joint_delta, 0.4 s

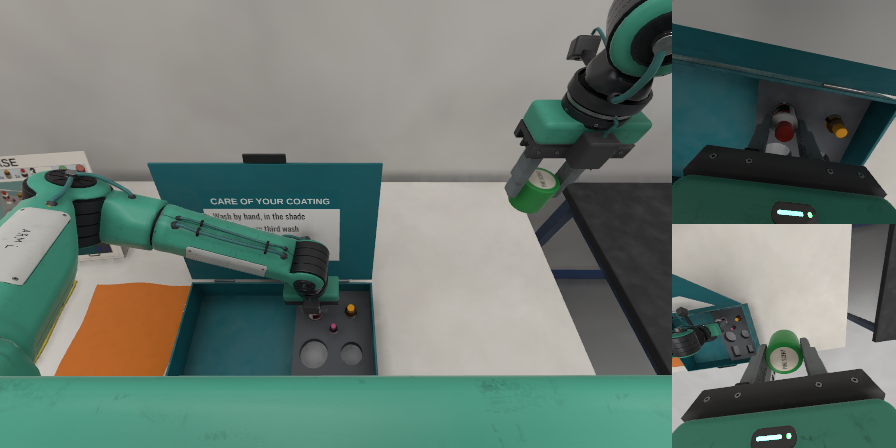R joints 131 62 -118 130 -70 85 -117, 421 -275 464, 0 0 -100, 0 -100 0, 47. L joints 68 24 -112 110 58 -70 96, 397 49 75, 0 0 -100, 0 -100 0, 37. Torso joints 809. Base. Head 0 54. Camera 128 -2 790, 58 0 -82, 0 -100 0

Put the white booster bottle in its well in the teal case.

R500500500500500500500492 L491497497489492507497492 B500500500
